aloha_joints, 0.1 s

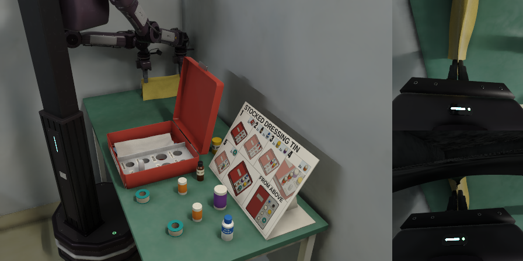R joints 36 -5 -10 37 -7 -74 51, 596 -122 104, -1 0 -100, -55 -84 0, 3. L joints 12 -2 -32 72 -35 -82 32, 427 -8 104, 0 0 -100, -56 -83 0, 3. Torso joints 944. Base. Camera -915 -1291 868, 70 50 -51, 58 -82 0
[0.214, -0.038, -0.553, 1.259, -0.605, -1.436, 0.560, 0.02, 0.629, -0.091, -0.181, 0.654, -0.125, -1.289, 0.899, 0.03, 0.944, 0.000, 0.000, 0.000]

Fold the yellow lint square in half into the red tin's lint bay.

[0.204, -0.039, -0.543, 1.281, -0.612, -1.452, 0.560, 0.05, 0.615, -0.090, -0.181, 0.685, -0.126, -1.305, 0.901, 0.04, 0.944, 0.000, 0.000, 0.000]
